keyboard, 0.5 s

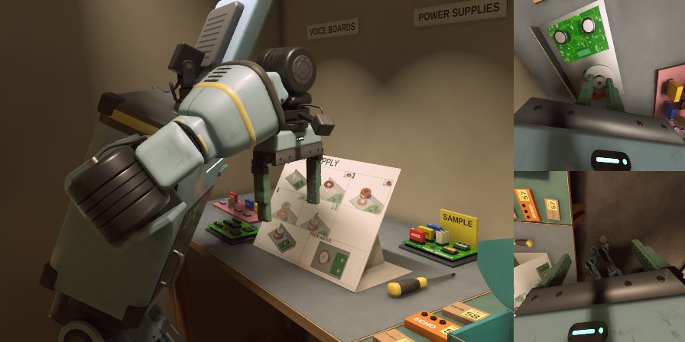R 42 220 805, 0 100 0, -68 0 -73, 110. L 174 438 1741, 0 100 -1, -100 0 0, 21. Base. Camera 518, -1 20 98, 100 5 0

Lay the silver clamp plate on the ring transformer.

L> d1 f9 w37 x12
